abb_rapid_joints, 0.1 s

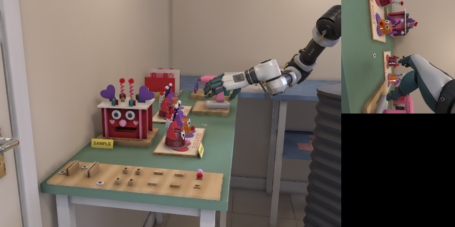R joints -32 46 134 -28 -75 30, 322 -450 107, 9 -75 -66, 98 -6 20, 96, tips 15 -12 123, 21 106 124, 4 107 125, -13 107 122, -28 104 102. Torso joints 360. Base. Camera 1202 713 434, -47 -84 -27, -87 49 0
MoveAbsJ [-31.5,45.5,134.2,-28.4,-75.3,29.6], vmax, fine, tool0;
g_MoveTo 96.0;
Set_thumb [15.5,-11.6,122.9];
Set_index [21.4,105.7,124.2];
Set_middle [3.9,106.6,125.3];
Set_ring [-12.7,106.9,121.6];
Set_little [-28.2,103.9,102.5];
Set_torso [359.9];
Set_base [0.0,0.0,0.0];

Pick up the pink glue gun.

MoveAbsJ [-33.2,44.8,134.2,-31.8,-74.7,9.8], vmax, fine, tool0;
Set_thumb [15.3,-11.3,123.3];
Set_index [21.3,105.5,124.4];
Set_middle [3.9,106.8,125.3];
Set_ring [-12.7,107.2,121.3];
Set_little [-28.0,104.0,102.6];
Set_base [-0.2,-0.1,0.0];
